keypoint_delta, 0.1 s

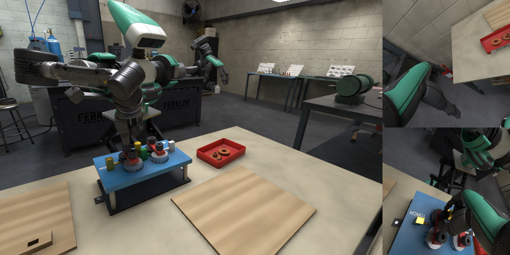R -180 247 481, 1 100 1, -37 0 93, 18, tips 15 24 124, 15 70 125, 6 44 74, -10 40 66, -21 39 59. L 130 131 1027, 1 100 0, -84 1 54, 96, tips 15 12 123, 21 -106 124, 4 -106 125, -13 -107 122, -28 -104 102. Base. Camera 383, 1 36 93, 100 -3 0

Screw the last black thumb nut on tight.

R501499501515501506481501493t500501500i500499500m500500500r500500499l501500500 L500500500
